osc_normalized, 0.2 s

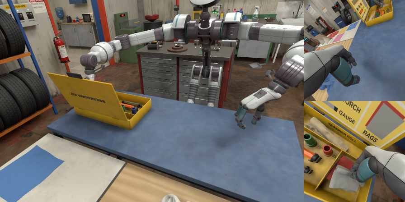R 762 -575 82, -39 2 -92, 92 -3 -39, 0, tips 21 44 154, 29 62 155, 6 63 154. L 822 365 155, 1 1 -100, -60 80 0, 40, tips 21 -28 153, 30 -88 155, 6 -88 155. Base. Camera 1564 293 668, -76 -41 -51, -44 89 -7

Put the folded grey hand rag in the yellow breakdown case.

[0.030, -0.005, -0.039, -0.005, 0.052, 0.000, 0.99, 0.000, 0.000, 0.000, 0.000, 0.000, 0.000, 0.000, 0.000, 0.000, 0.000, 0.000, 0.000, 0.000, 0.000, 0.000, 0.33, 0.000, 0.000, 0.000, 0.000, 0.000, 0.000, 0.000, 0.000, 0.000, 0.000, 0.000, 0.000]
